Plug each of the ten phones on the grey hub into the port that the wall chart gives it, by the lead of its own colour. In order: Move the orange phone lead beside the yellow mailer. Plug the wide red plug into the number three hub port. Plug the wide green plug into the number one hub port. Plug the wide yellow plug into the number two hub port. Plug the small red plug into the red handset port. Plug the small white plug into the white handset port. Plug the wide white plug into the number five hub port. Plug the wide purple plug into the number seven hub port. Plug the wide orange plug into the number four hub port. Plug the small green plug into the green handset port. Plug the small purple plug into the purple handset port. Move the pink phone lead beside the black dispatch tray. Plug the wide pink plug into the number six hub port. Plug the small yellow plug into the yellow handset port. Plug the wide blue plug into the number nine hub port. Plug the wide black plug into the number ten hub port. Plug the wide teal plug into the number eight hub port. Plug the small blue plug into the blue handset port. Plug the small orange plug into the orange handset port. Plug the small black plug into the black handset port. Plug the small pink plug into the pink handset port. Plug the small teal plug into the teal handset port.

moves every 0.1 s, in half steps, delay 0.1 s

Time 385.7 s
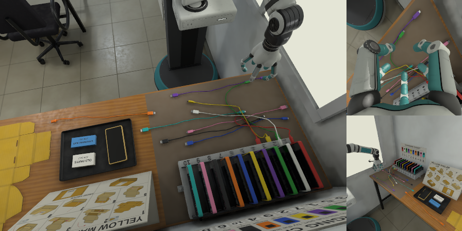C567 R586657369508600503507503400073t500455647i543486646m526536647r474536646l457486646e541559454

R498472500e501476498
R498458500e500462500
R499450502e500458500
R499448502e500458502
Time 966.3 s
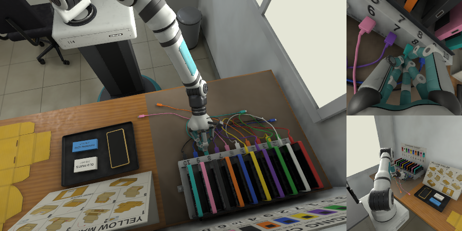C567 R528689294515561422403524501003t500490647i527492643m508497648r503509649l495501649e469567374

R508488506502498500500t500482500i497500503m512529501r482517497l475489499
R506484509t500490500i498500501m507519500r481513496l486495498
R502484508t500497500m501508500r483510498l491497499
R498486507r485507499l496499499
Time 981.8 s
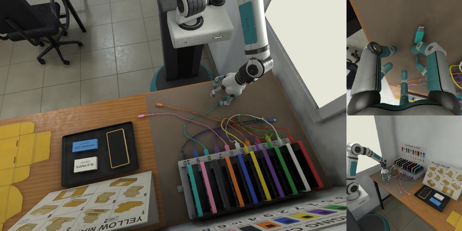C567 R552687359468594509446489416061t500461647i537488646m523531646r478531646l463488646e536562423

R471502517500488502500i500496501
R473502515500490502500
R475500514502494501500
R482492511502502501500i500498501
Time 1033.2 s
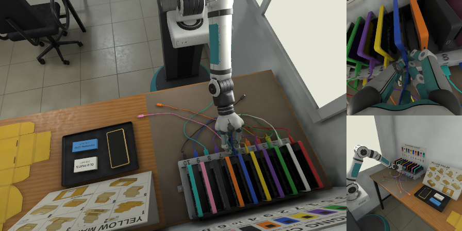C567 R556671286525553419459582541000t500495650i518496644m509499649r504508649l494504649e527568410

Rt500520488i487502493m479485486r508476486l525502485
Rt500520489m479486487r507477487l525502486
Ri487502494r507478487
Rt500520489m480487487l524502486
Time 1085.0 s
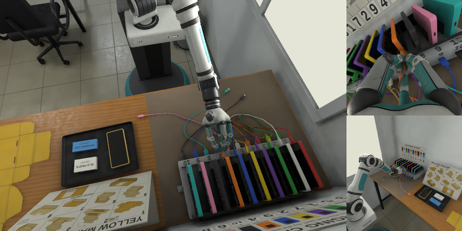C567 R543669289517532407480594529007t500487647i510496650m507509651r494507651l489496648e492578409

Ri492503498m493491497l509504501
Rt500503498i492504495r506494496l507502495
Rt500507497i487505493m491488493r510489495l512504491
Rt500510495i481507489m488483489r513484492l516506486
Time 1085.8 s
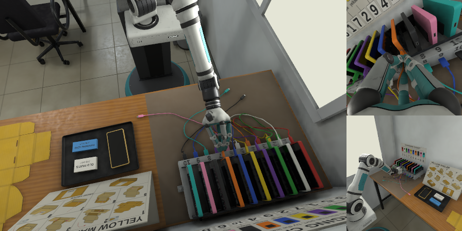C567 R543669289517532407480594528000t500489646i507495651m503504649r494503650l491495648e492578409

R498498492i475511484
R500498490
hold
hold
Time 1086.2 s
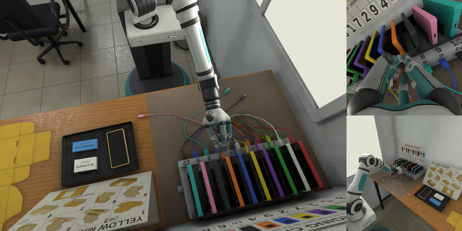C567 R543668288517532407480594528000t500489646i507496651m502504649r494503650l491495649e492578409

hold
hold
R498500492
hold
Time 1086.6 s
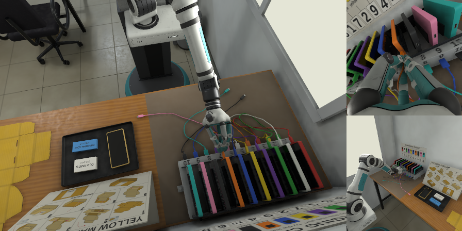C567 R543668288517532407480594528000t500489646i507496651m502504649r494503650l491495649e492578409

R498500490
R498500490
hold
hold
hold
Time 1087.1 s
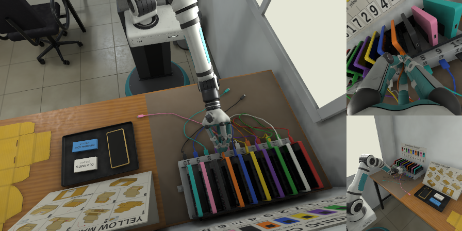C567 R543668288517532407479594528000t500489646i507497651m502504649r494503650l491495649e492579408

R498500490
R497500488
R499500488
hold
hold
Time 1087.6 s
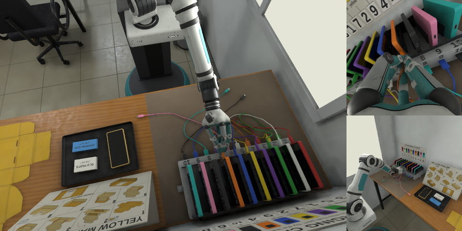C567 R543668288518532407479594528000t500489646i507497651m502504649r494503650l491495649e491579408

R498500490t500509495i480508488m490485489r515486489l518508487
R499500494t500494499i503500498m501501497r503502497l500502495
R497500495t500481501i522494497m515521499r489521498l477495500
R497500497t500475501i529492496m520527497r484527498l473493499
R497496505t500475502i528492497m519525498r485527499l472492500
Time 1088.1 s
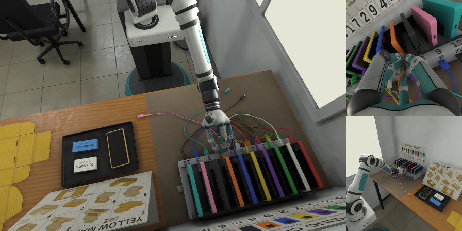C567 R542669287517532407480594529027t500474646i520493648m511515648r488515648l477492647e491579408

R495494512t500487500i518495499r488519498l485495499
R491494515t500495500r492512497l494498499
R487494514i502499500r494508497
R483490515
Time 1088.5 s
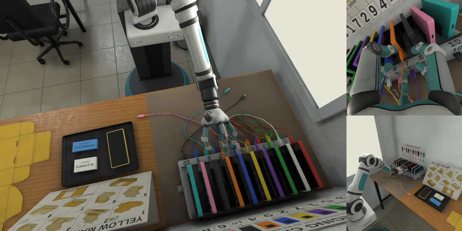C567 R541668289517532407479594529063t500461647i537488647m523531647r476534645l463488646e490577410

R479486515
R470484520r500500501
R464478521r502496502
R456474523r503495502
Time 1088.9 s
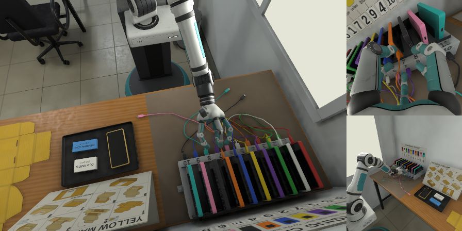C567 R535665293517532407479594529065t500461647i537488647m523531647r475536646l463488646e487573413

R453470526
R452466530
R454466530
R469478518
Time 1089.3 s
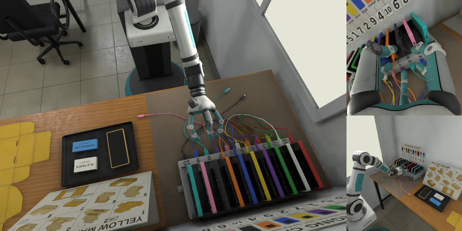C567 R525658299517532407480594528062t500461647i537488647m523531647r477532647l463488646e480566420

R489492507
R498498500
hold
hold
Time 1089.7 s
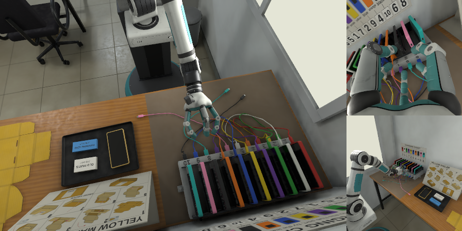C567 R524658300517532407480594529062t500461647i537488647m523531647r477531647l463488646e479565421

hold
hold
R496498501
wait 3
R496488516501508487500
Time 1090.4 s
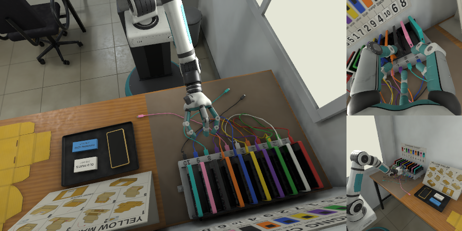C567 R524658300517532407480594529062t500461647i537488647m523531647r477531647l463488646e479565421

R493478531503520472500
R494466549505532455500
R499462562507540445500
R517468568507542438500
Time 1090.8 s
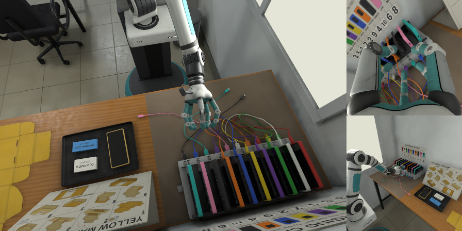C567 R523652309507532405515593533062t500461647i537488647m523531647r477531647l463488646e478561430

R537478567508542434500
R554490561509544436500
R563498556511544436500
R566504552513546437500
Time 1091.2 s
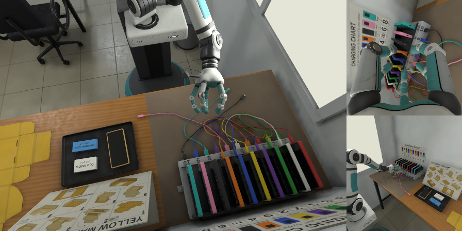C567 R534649323493538408566571524062t500461647i537488647m523531647r477531647l463488646e483560436

R565506548516548438500
R566510543516548440500
R564516542517548442500
R560520541520550446500
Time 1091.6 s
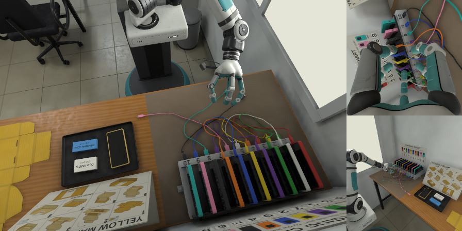C567 R546652331483552416593536504062t500461647i537488647m523531647r477531647l463488646e489562436

R555522540522552447500
R553526538524554449500
R550530537527556450500
R548532536530558454500
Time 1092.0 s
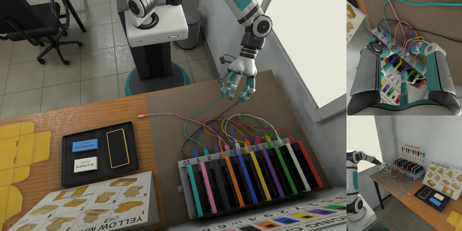C567 R559658340477572435594500467062t500461647i537488647m523531647r477531647l463488646e497567434

R545534534531558457500
R545536532533558459500
R543538531534558463500
R540538527535554467500
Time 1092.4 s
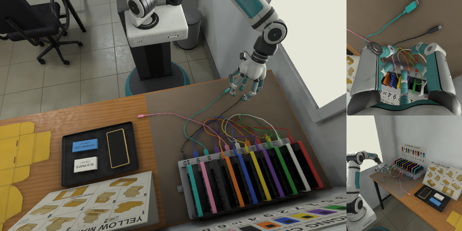C567 R571668349482593468563486424062t500461647i537488647m523531647r477531647l463488646e505575426

R539538523535546473500
R533540517526532481500
R528540514516518490500
R521530509509508496500
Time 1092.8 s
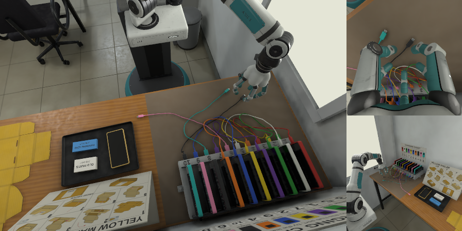C567 R580677354490599490540495409062t500461647i537488647m523531647r477531647l463488646e510582420

R511518503
R502508501
hold
hold
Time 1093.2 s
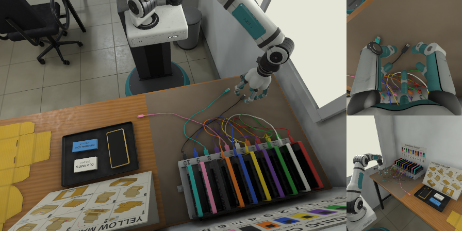C567 R582680355490599492539497408062t500461647i537488647m523531647r477531647l463488646e511585419

hold
hold
R489510497500494498500
R480522493498490499500
R478522493498490500500
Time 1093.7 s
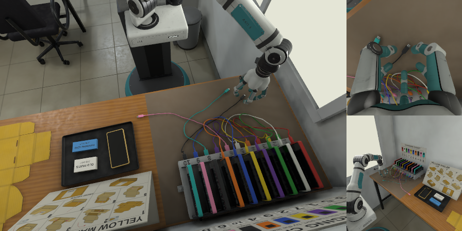C567 R580683354491599491543496410062t500461647i537488647m523531647r477531647l463488646e510584419

R484516496500494500500
R491516498500496500500
R496520501
R499520502
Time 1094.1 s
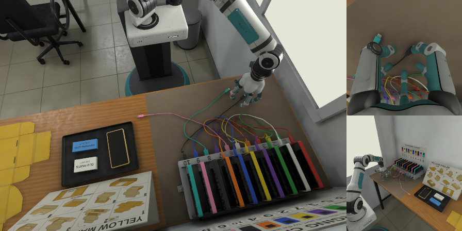C567 R578687353491599491546496411062t500461647i537488647m523531647r477531647l463488646e511585418

R498516500
R496510501i501500500
hold
hold
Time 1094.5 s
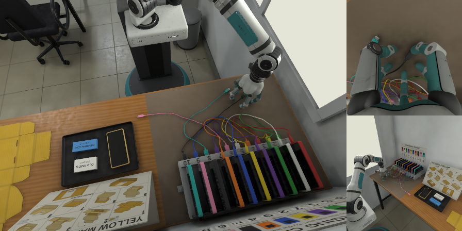C567 R578689353492599491546496411062t500461647i536488645m523531647r477531647l463488646e511585418

hold
R496506499502500500500t500503500i503500502m497497500r502497500l502501501
R496508499503498497500t500505500m496495500r503496500l504501501
R496508499503498497500t500505500i502500501r503495500l504501500
R496508499503498497500t500505500m496495500r503495500l506502500
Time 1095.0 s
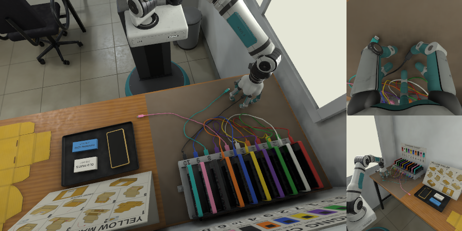C567 R578689353494600494547497412055t500464647i536488645m520528647r479529647l465489647e510585417

R496508499503498497500t500505500m496495500r503495500l506502500
R494506499503498497500t500505500i503500502m496495500r504496500l505502500
R496506499503498497500t500505500m496495500r504496500l506502500
R496508499503498497500t500505500m496495500r504495500l506502500
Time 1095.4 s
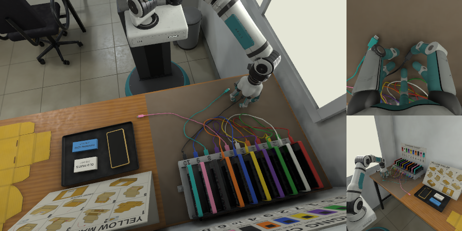C567 R578690353498600497548499412042t500470647i537488645m516523647r483524647l471491647e509585416

R496508501503498497500t500505500m497495499
R496508499503498497500t500505500m496495499r503495499l506502499
R496506499501498498500t500505500m497495499r503495499l506502499
R496506501t500505500m497496500r503495500l505502500
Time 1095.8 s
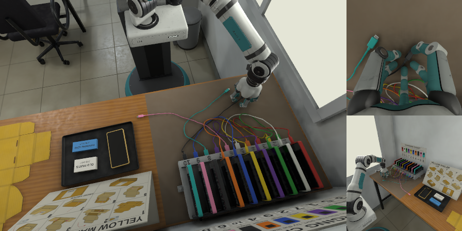C567 R578690352501600500549500413031t500476647i537487645m513518647r486519647l476492647e509586415

Rt500505500m498496500r503496500l504501500
Rt500505500m497496500r503496500l504501500
Rt500505500m497496500r503496500l505502500
Rt500505500m497496500r503496500l505502500
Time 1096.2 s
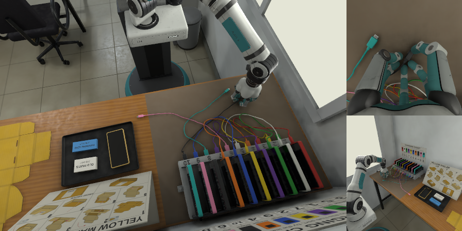C567 R578690352502600501550500413018t500482647i537487645m509513647r490514647l482494647e508585415

Rt500505500m497496500r503496500l505502500
Rt500505500i502500501m497496500r504496500l505502500
Rt500505500m497496500r504496500l505502500
Rt500500499m496495501r504495500l506502500
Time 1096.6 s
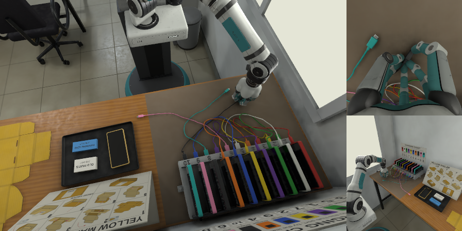C567 R578690353502600501550500413009t500487647i538487646m507509647r492510647l487496647e508585415

Rm495494501r504494501l506502499
Rt500498499m494493500r505493501l508503501
Rr506492499l509504500
Rm494495497l510505498
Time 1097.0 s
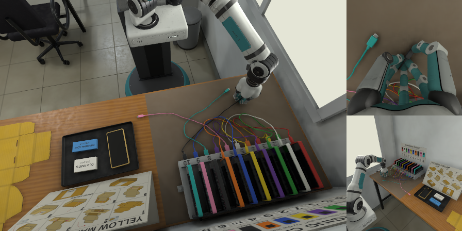C567 R578690352502600500550499413004t500486647i539487646m506505650r494507650l489495650e508585415

Rr505493496l509504496
Rt500503498i495502499m492494496r506492495l508504495
Rt500506496i490503497m489491493r509487492l513506492
Rt500509495i486505496m486487490r511484489l518507489
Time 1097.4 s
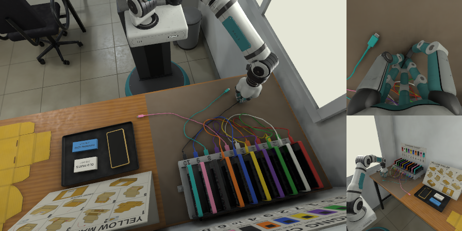C567 R578690352501600500550499413004t500486646i540487647m507503650r496507651l493496651e508585415

Rt500508496r511484490l517507490
hold
Rm488490492
hold
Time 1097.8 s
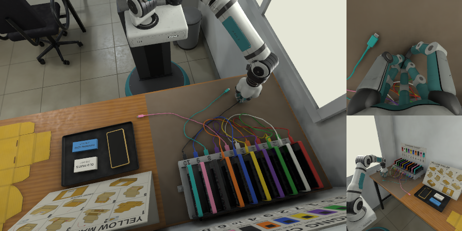C567 R578690352501600500550499413000t500488645i536488645m505500649r496506651l494496650e508585415

hold
hold
R497508503
hold
R497506503
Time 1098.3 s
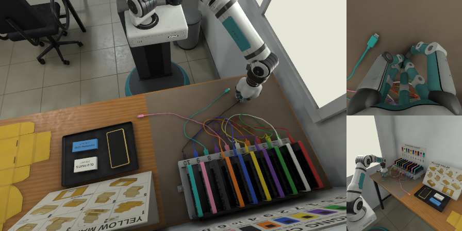C567 R578690352501600500550499413000t500487646i536488645m504500648r496506651l494496650e508585415

hold
R497502503
R497494503505500497500
R496482501512500491500
R496470499514500488500
R496468499513500486500i491504497
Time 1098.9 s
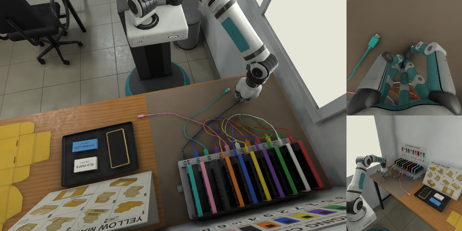C567 R578687352505600506550502413000t500487646i536488646m504499648r496507651l494496650e506584414

R496470499513500486500
R496472501512500489500
R496482501509500494500
hold
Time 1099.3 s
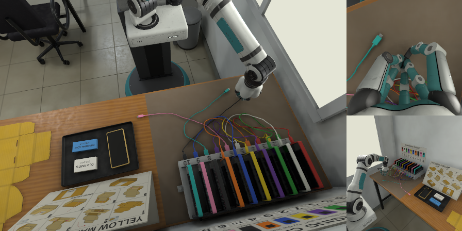C567 R578682352514598514550506414000t500487646i536488646m504499648r496507651l494496650e504583412

hold
hold
R494490499501506498500
R487484499506514492500
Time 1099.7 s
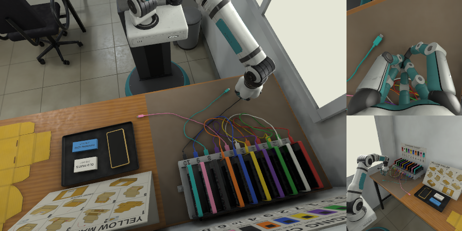C567 R578681352514598516550507413000t500487646i536488646m504499648r496507651l494496650e503583412

R479478497512522489500
R472474495516526488500
R471472493518528487500
R471476491518530487500
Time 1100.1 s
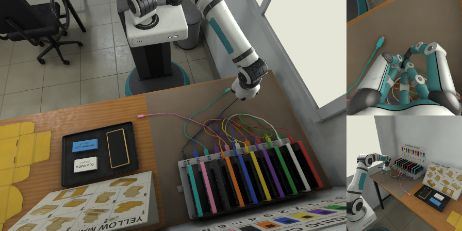C567 R574677351525594521535511407000t500487646i536488646m504499648r496507651l494496650e497579412

R470478489518530487500
R470480487518530487500
R470482487518530487500
R469482485518530487500
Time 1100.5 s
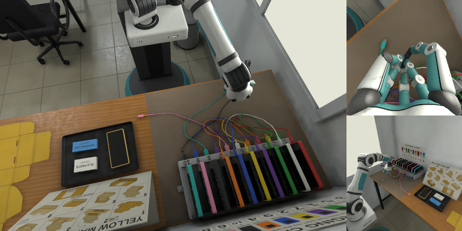C567 R569673349537589526517521404000t500487646i536488646m504499648r497507651l494496650e492577411

R469484485518530487500
R469484485518528487500
R469484485518528487500
R469486485519530487500
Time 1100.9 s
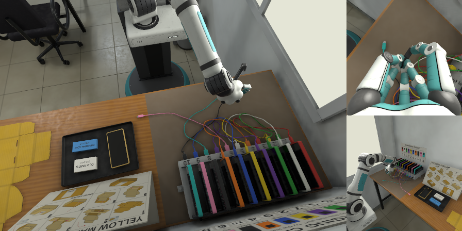C567 R562669345553580527496534406000t500487646i536488646m504499648r497507651l494496650e485574410

R469486483519530487500
R469488483518528487500
R469488483518528487500
R469488483519528487500
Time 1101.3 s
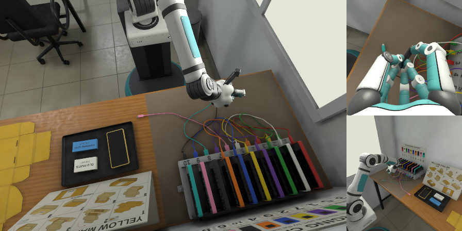C567 R557666341565572525481546413000t500487646i536488646m504499648r497507651l494496650e480573409

R470490481519528485500
R472492480517528485500
R470494481518528487500
R470494479519528487500
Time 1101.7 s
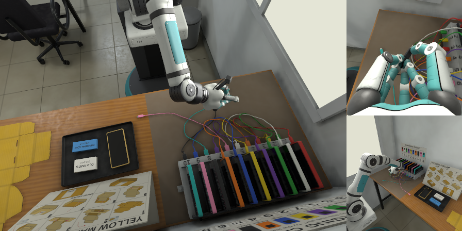C567 R552664337576562519469561426000t500487646i536488646m504499648r497507651l494496650e476573408

R472494478519528485500
R474494478519528485500
R474496478519528485500
R473498476519528485500
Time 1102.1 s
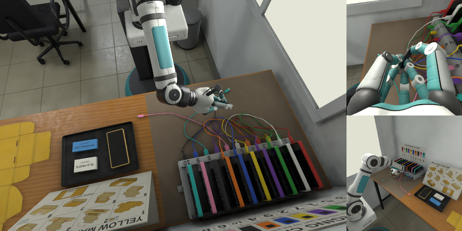C567 R546663332585551510462574444000t500487646i536488646m504499648r497507651l494496650e472573407

R471500476519528485500
R473500476519526485500l517507490
R473502474519526485500
R475502473518528483500
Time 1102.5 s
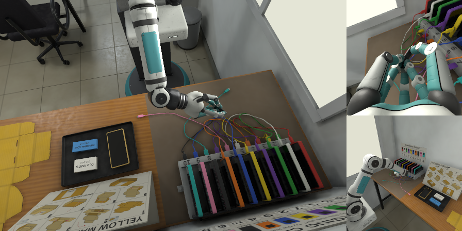C567 R540663325592539497462586466000t500487646i536488646m504499648r497507651l494496650e468574404

R475502473518528483500
R476504471518526483500
R478504468518526483500
R478504468518526483500
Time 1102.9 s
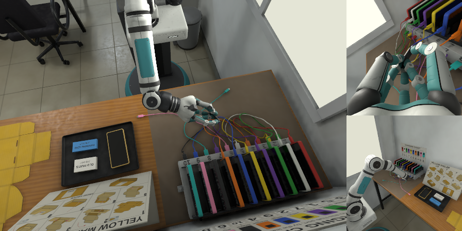C567 R535664318594529483469594486000t500487646i536488646m504499648r497507651l494496650e466576402

R480504468518526481500
R482506467518526481500
R485508463518526481500
R488508460518526479500
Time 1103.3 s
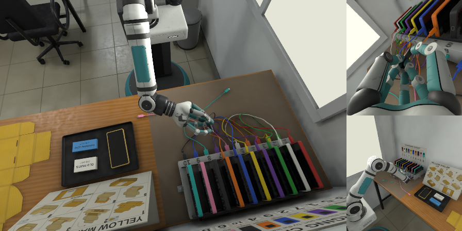C567 R531665310593519468481598505000t500487646i536488646m504499648r497507651l494496650e465579399

R494510458515526478500
R500510459515524478500
R508512457512520481500
R514512455506514484500
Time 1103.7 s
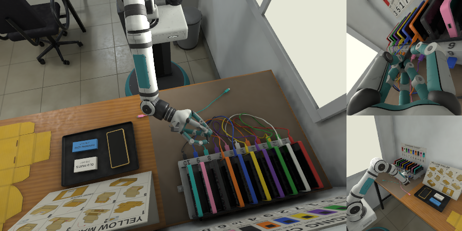C567 R531668299588510453499598519000t500487646i536488646m504499648r497507651l494496650e467585394

R514512457501508489500
R510508465499504494500
R506502482
hold
